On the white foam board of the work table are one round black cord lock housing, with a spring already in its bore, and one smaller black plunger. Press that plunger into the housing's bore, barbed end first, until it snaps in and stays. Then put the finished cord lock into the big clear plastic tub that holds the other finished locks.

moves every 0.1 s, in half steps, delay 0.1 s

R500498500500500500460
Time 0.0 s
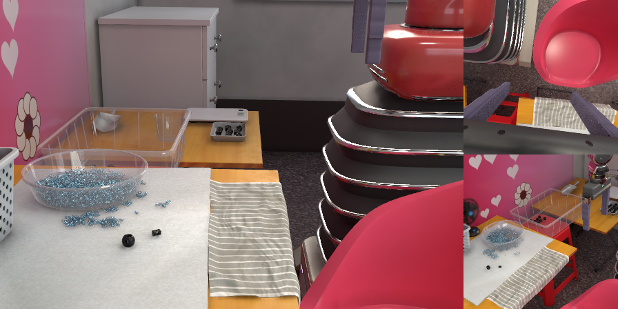C518 R559538513500600500498500400128

R494500495500498500460
R483502489499496502460
R464508477499492502500
R444514465496486503500
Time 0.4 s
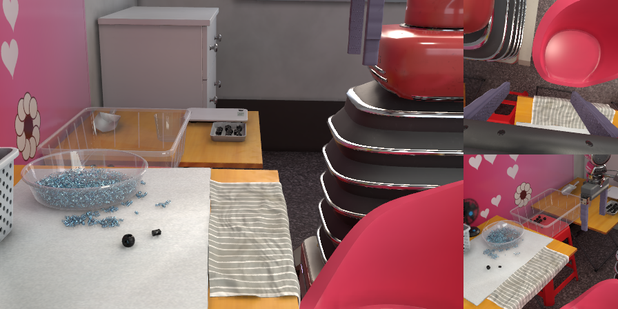C518 R555539510499600499502499400122

R421520448495480504460
R407524437495476506460
R396526431495474506460
R394528430495474506460
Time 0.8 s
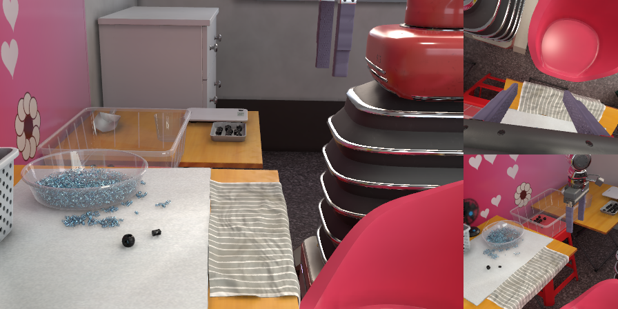C518 R537544498497600496518496402086

R392528429492474507460
R393530428492472507460
R394532430493472510468
R394536430492472512500
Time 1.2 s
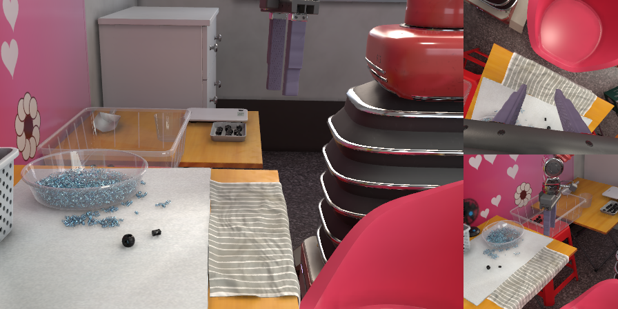C518 R514551483494599491537494407050

R394538430488472514500
R397544430487472516500
R399548430486470518500
R399550430485470521500
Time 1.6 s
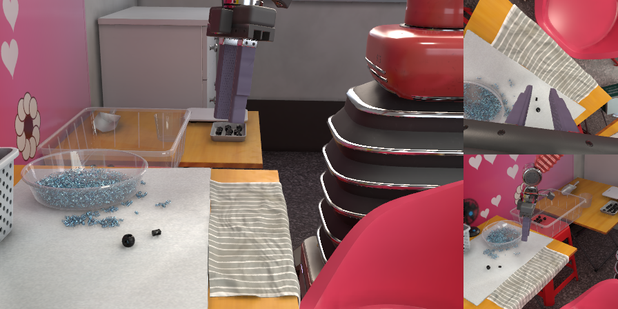C518 R492561468487597481557491418036

R399554430483468525500
R403560430480468526500
R404562433480468526500
R406562434479468528500
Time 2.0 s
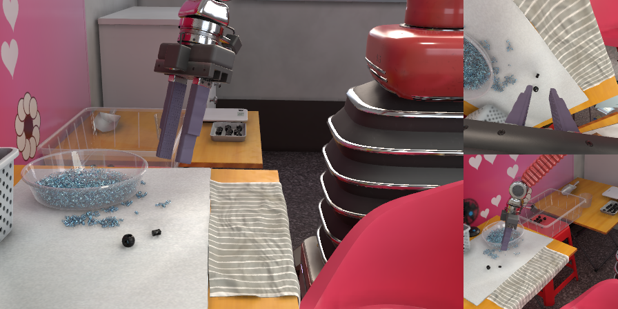C518 R472573454478591466575493434036

R416556439480472526500
R429546450482476522500
R448532460486482518500
R466520474490488511500
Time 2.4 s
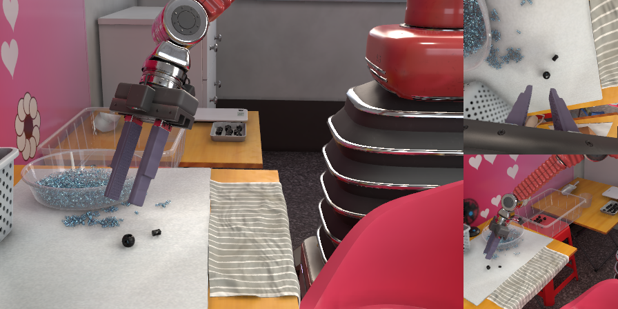C518 R457584444473583451586499449036

R481508484495494506500
hold
hold
hold
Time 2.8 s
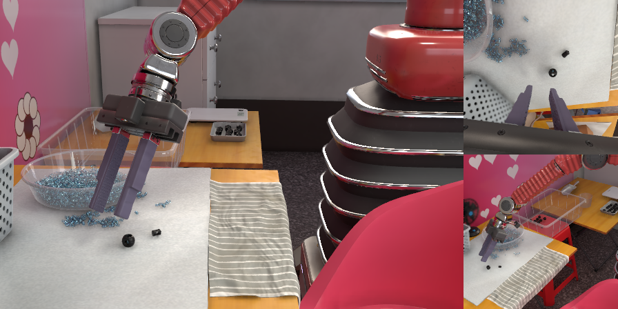C518 R454585442472581449588500452036

hold
hold
R501496498
hold
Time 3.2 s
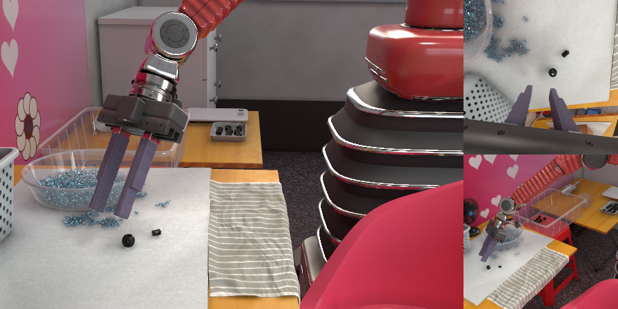C518 R454585441472581449588500452036

hold
R502498501500500500496
R509504500
R516514499499498502500
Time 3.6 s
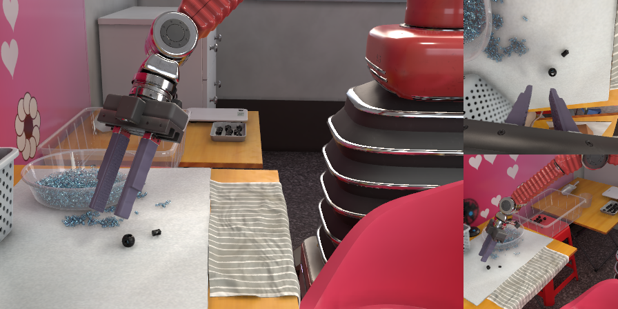C518 R455586441472581449588500452036

R524526497
R526532497500496500500
R521530497
R512526499
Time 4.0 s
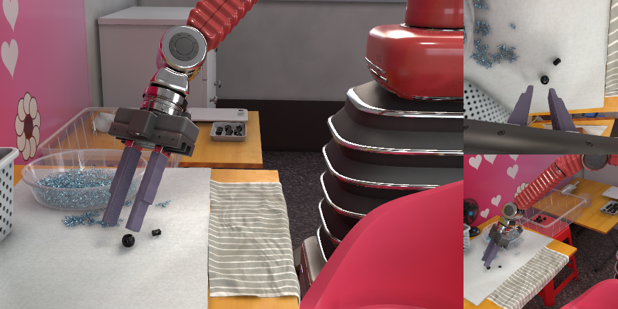C518 R460592441473581448589500454032

R505520498
R503518499
hold
hold
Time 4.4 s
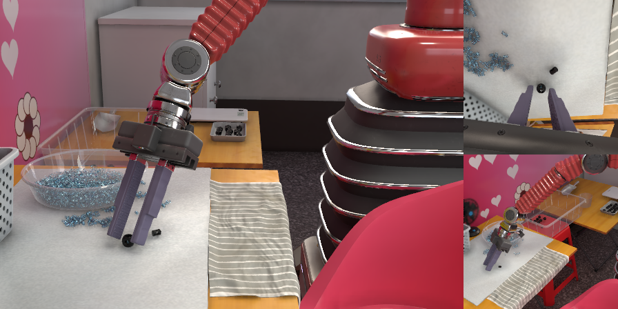C518 R460596441473581448589500454032

hold
R500498500498500499468
hold
hold
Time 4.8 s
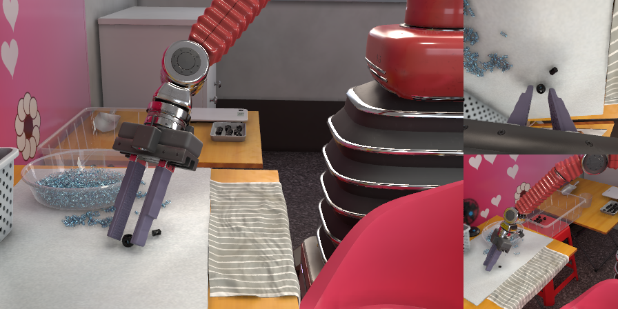C518 R460596441473581447589499454032

hold
hold
hold
hold
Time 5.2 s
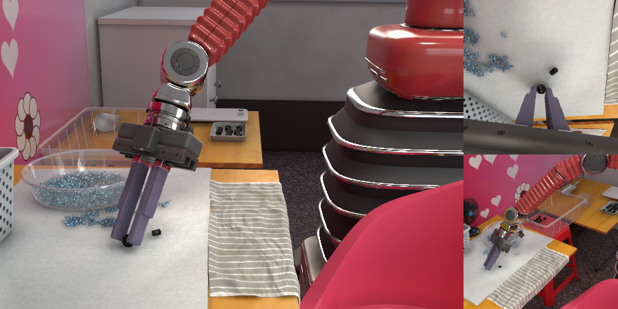C518 R460596441473581447589499454018

hold
R502490505
R502484514500496500500
R502486535500488500500
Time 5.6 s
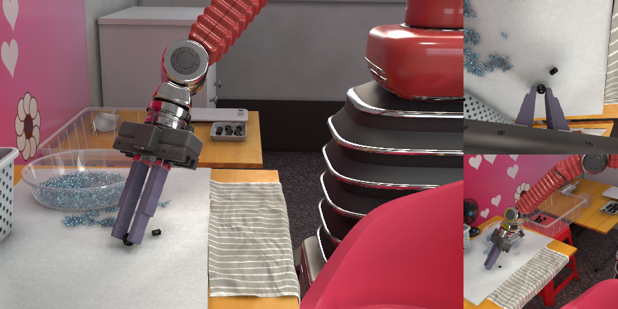C518 R460595442473580447589500455018

R509496558500480500500
R523498570500472500500
R544498572500464500500
R560496558500460500500
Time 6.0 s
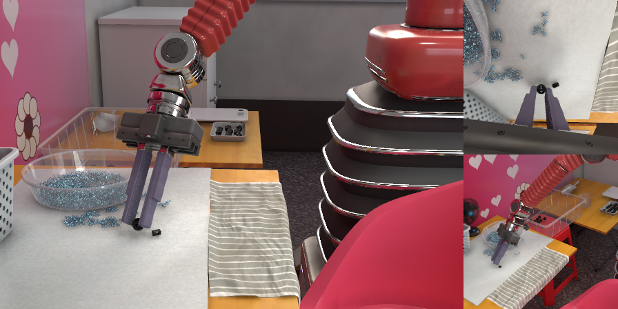C518 R465595455483580443596500472018

R575496538500460500500
R572500521503466499500
R553500511503476499500
R531502505501486498500
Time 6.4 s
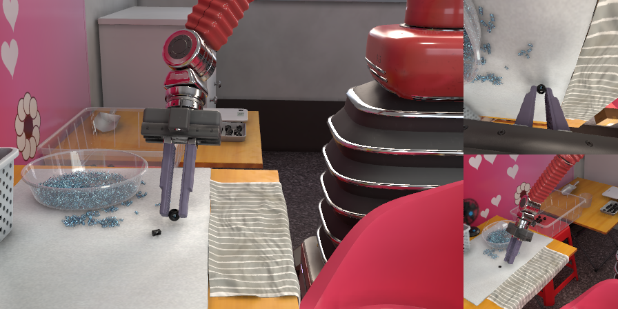C518 R478595461497581441600500495018

R514508503
R504510502
hold
hold
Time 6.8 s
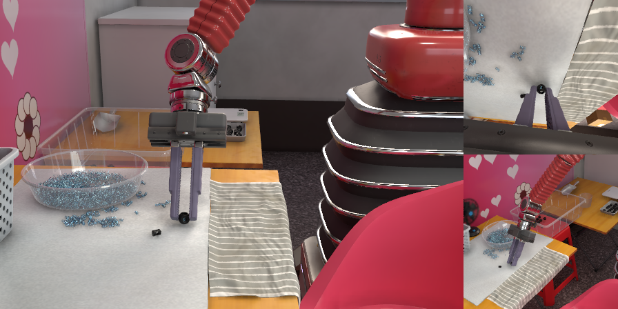C518 R480596461499581441600500498018

hold
R500498500499500502514
hold
hold
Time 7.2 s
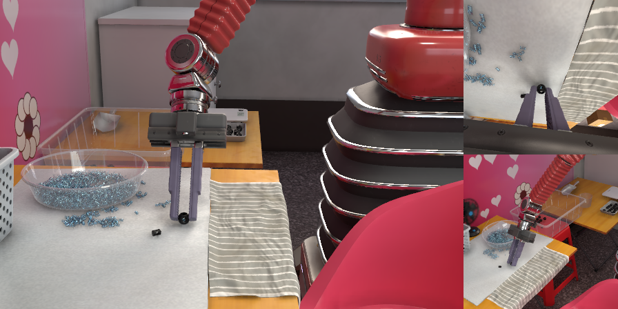C518 R480596461498580441600501498018

hold
hold
hold
hold
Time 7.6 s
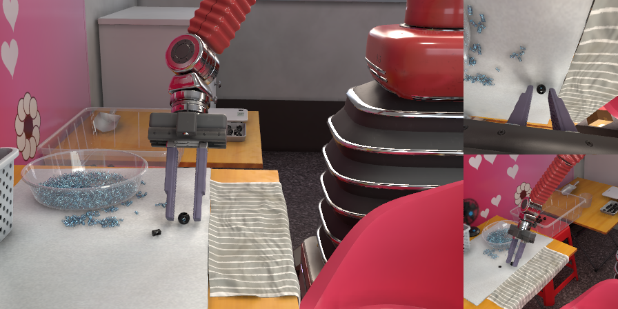C518 R480596461498580441600501498032

hold
hold
hold
hold
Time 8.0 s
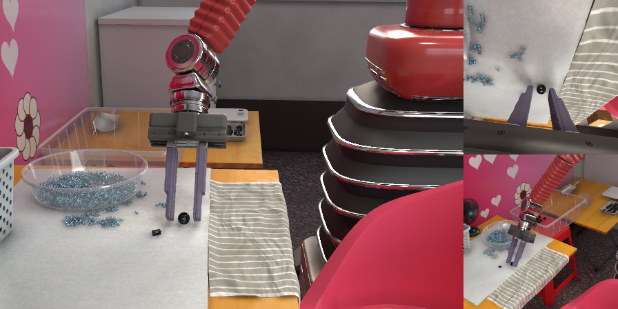C518 R480596461498580441600501498032

hold
hold
hold
R500484500
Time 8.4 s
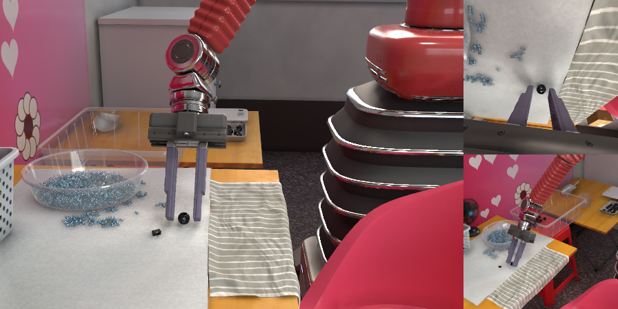C518 R480596461498580441600501498032

R501470498502496501494
R497458496506484510500
R496458494510468521500
R490462488516448535500
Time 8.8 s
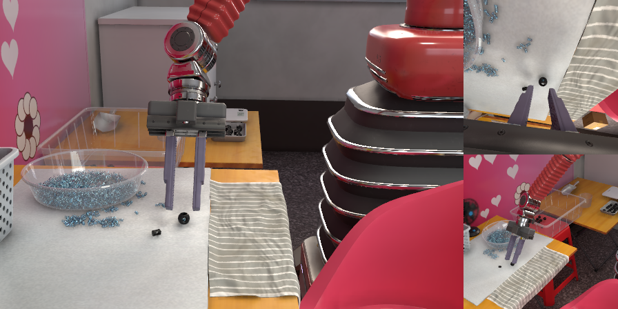C518 R479589461499582443599508509026

R488472487522432545500
R485478486526424549500
R483482485526420549500
R483490485527418548500
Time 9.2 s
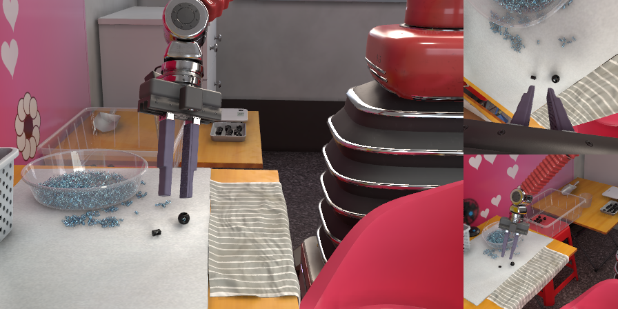C518 R476585457496590457573532561026

R483498485529416544500
R483508485529414540500
R483514485531414536500
R485520486532414534500
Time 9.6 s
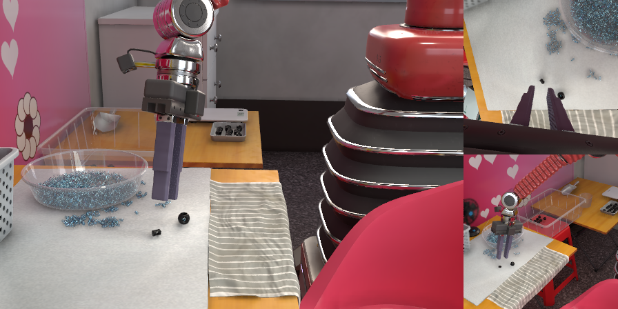C518 R473586454490596473512528595026

R485522486532418530500
R486520488528430525500
R487514491521444520500
R490508493515462514500
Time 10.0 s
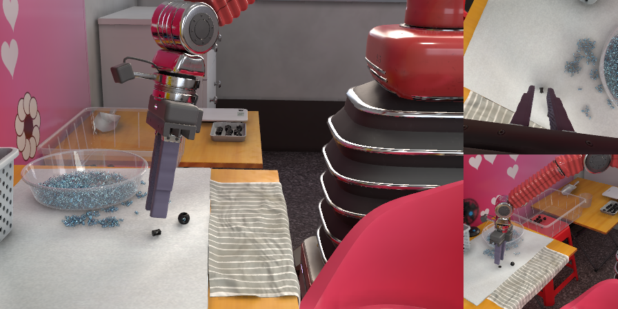C518 R470590452482597485458506591026

R496506495509476509500
R497502496504488505500
hold
hold
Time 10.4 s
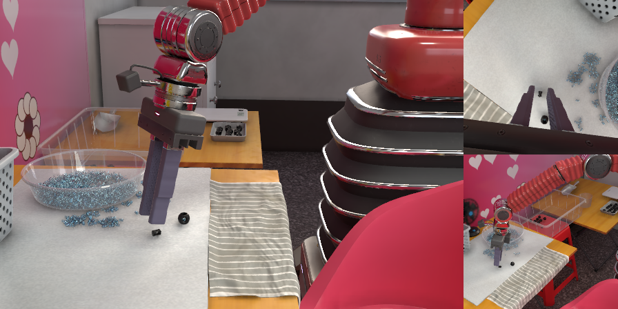C518 R469592451480597488448500585026

hold
R502504501499502502492
R502514501
R502520501498502499500
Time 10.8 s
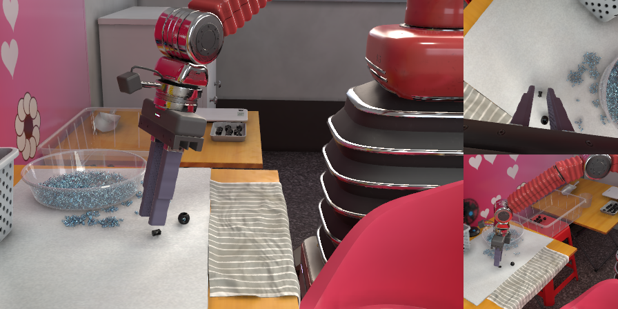C518 R469593451479597488448500586026

R504524502498502499500
R502518501
R500514500
hold
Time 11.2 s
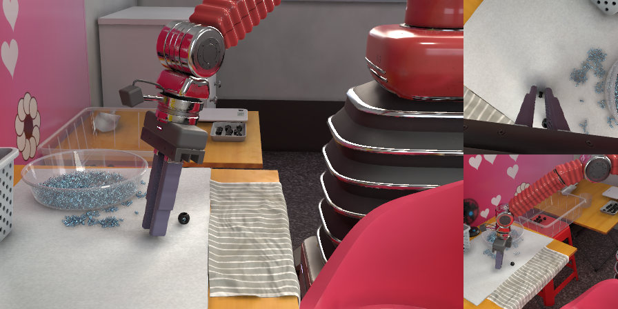C518 R469598451479597487449501586018

hold
hold
R502498501500500500482
hold
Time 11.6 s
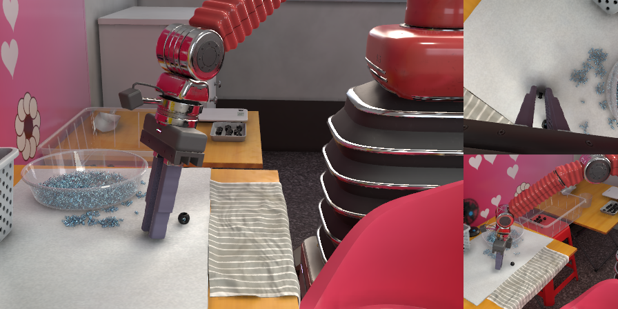C518 R469598451479597487449501586018

hold
hold
hold
hold
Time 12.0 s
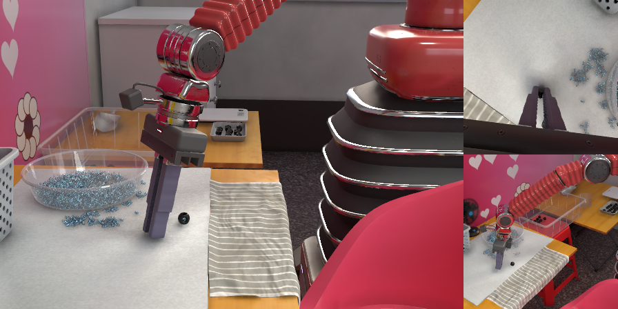C518 R469598451479597487449501586009

hold
hold
hold
hold
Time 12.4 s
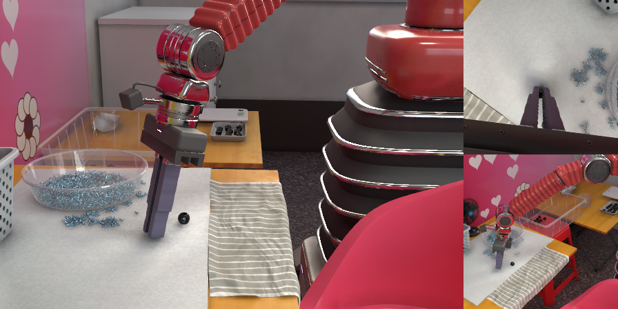C518 R469598451479597487449501586008

R500486500
R500476500500502500500
R501468503500508500500
R504470509499518497500
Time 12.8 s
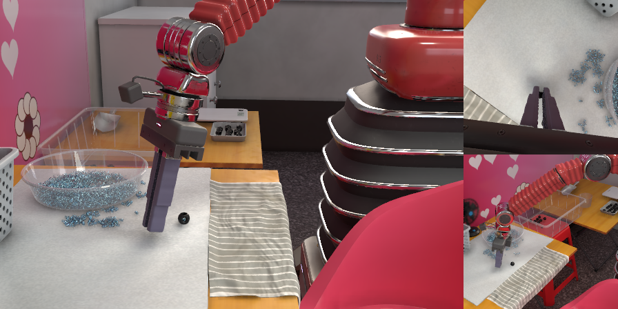C518 R469595451479597487451501587008

R506472519499538493500
R510482530498558490500
R512488538497576487500
R513492545497588487500
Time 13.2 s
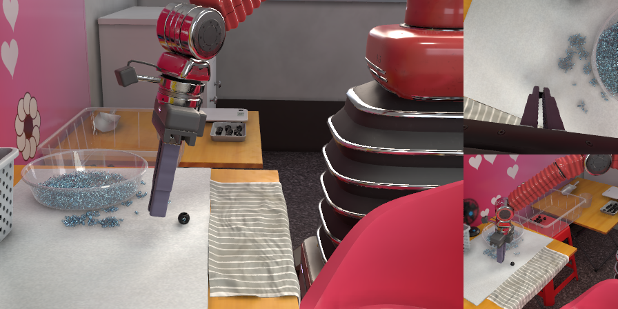C518 R471591457482598493488505599008

R512494547499596488500
R515498546501596489500
R517500547502596492500
R516502544503594495500
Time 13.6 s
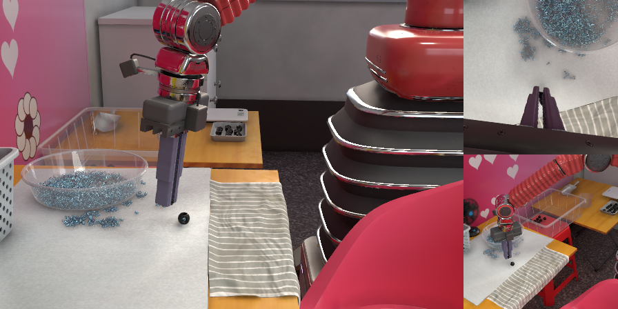C518 R474590467488599503555504584008

R512502538502582496500
R511506532504566497500
R508508524504550497500
R507510517503536499500
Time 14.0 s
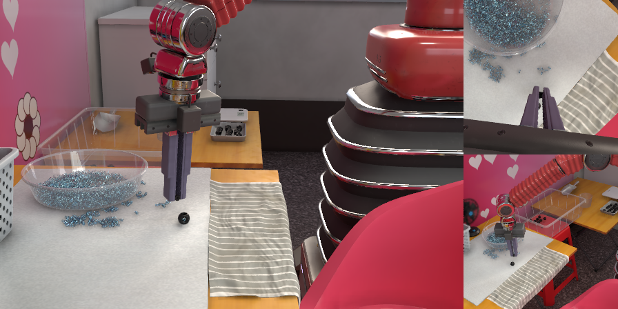C518 R476592473494599510588501547008

R505512512501522498500
R502512505500514500500
R501514503
R500514500
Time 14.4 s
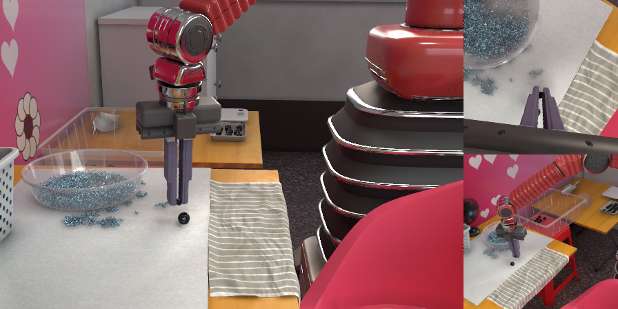C518 R476595475495599511594500535008

R501516498
R501512498
R500506500
hold
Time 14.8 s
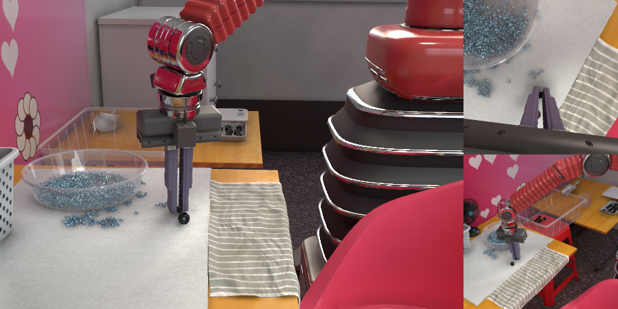C518 R476598475495599511593500536008

hold
R502498501
hold
hold
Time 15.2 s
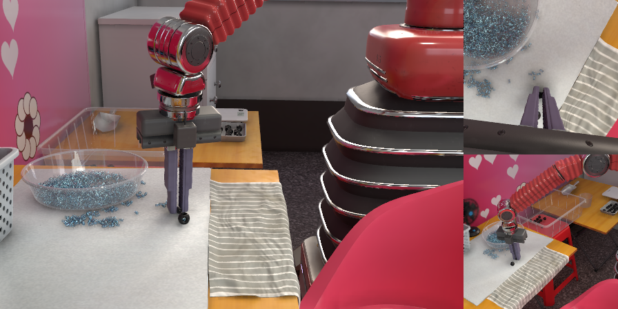C518 R476598475495599511593501536008

R500498500500500500512
hold
hold
hold
hold
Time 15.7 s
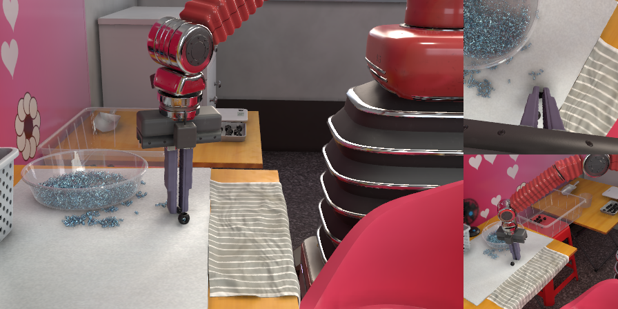C518 R476598475495599511593501536010

hold
hold
R501498498495500497500
R501498498487500495500
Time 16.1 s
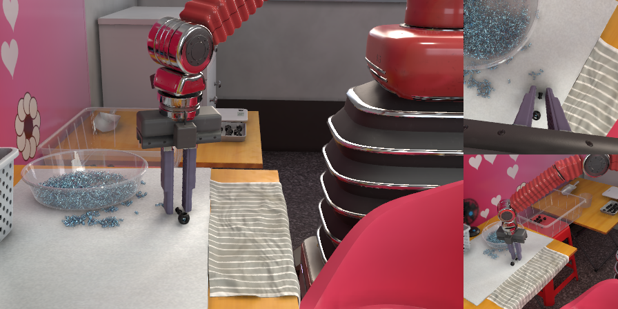C518 R476598475496599510593501536020

R504496497476500490500
R505494494461500485500
R503494495451500482500
R501492494447500480500
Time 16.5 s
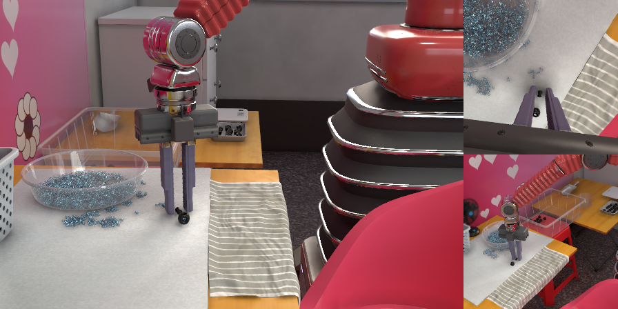C518 R477598474504599489593500536020

R503492495446500479500
R502492496444502478500
R501490498443502480500
R500490500445500481500
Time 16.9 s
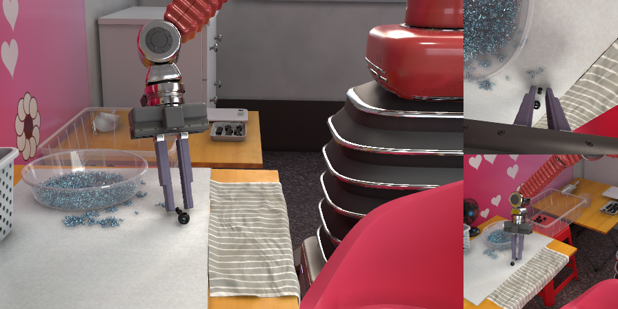C518 R477597473518586453594500535020

R500492500454500484500
R498492499468500488500
R500492500482500495500
R499496502492500498500
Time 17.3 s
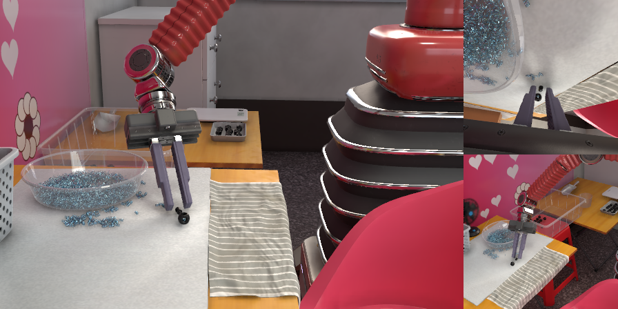C518 R477596473526568431594500535020

hold
hold
R503498499500500500497
R504500497503498499500
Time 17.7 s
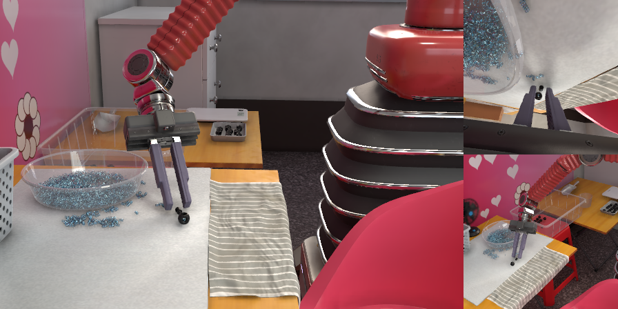C518 R477596473526566430594501535020

R503504495
hold
hold
R501496498500500500483
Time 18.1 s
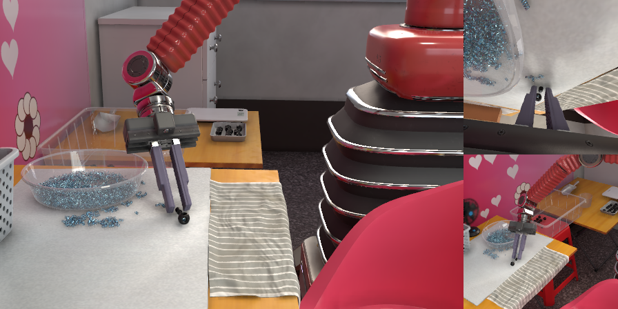C518 R477597473527567431593500536017

hold
hold
hold
hold
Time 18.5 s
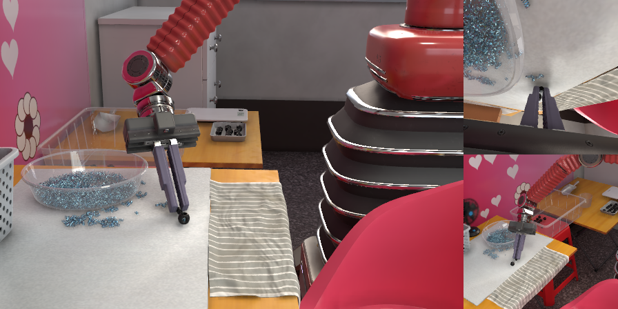C518 R477597473527567431593500536008

hold
R500484500
R502472501501498503500
R505464498512488515500
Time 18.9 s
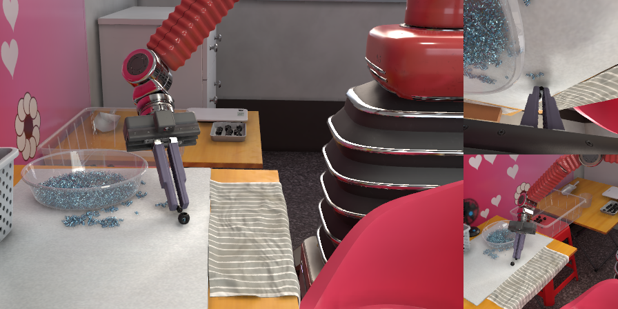C518 R477594473527567431593500536008

R513468496525478526500
R515474492536468539500
R518486491542460546500
R516490490543456551500
